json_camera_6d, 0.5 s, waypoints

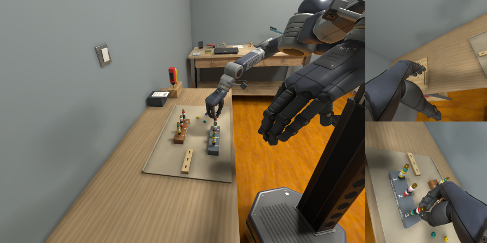R 167 -27 895, 8 83 55, -87 33 -36, 4, tips 15 36 125, 25 55 126, 6 55 126, -10 40 65, -21 40 59. L 204 7 316, 8 83 55, 98 -15 8, 96, tips 15 12 123, 21 -106 124, 4 -106 125, -13 -107 122, -28 -104 102. Base. Camera 1402, -8 -83 -55
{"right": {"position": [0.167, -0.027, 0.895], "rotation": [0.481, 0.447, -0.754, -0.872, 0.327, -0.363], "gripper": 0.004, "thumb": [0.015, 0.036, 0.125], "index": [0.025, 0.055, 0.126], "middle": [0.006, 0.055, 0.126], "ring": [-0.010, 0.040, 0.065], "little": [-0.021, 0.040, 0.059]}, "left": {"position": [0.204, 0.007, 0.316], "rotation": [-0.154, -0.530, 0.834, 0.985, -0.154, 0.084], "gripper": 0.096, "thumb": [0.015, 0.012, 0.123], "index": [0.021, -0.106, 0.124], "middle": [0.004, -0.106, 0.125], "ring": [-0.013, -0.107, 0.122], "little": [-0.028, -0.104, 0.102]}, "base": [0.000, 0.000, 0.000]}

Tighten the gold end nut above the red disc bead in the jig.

{"right": {"position": [0.168, -0.025, 0.894], "rotation": [0.220, 0.521, -0.825, -0.972, 0.188, -0.140], "gripper": 0.000, "thumb": [0.016, 0.047, 0.121], "index": [0.023, 0.047, 0.123], "middle": [0.006, 0.050, 0.123], "ring": [-0.010, 0.040, 0.059], "little": [-0.021, 0.040, 0.055]}, "left": {"position": [0.204, 0.007, 0.316], "rotation": [-0.154, -0.530, 0.834, 0.984, -0.155, 0.083], "gripper": 0.096, "thumb": [0.015, 0.012, 0.123], "index": [0.021, -0.106, 0.124], "middle": [0.004, -0.106, 0.125], "ring": [-0.013, -0.107, 0.122], "little": [-0.028, -0.104, 0.102]}, "base": [0.000, 0.000, 0.000]}
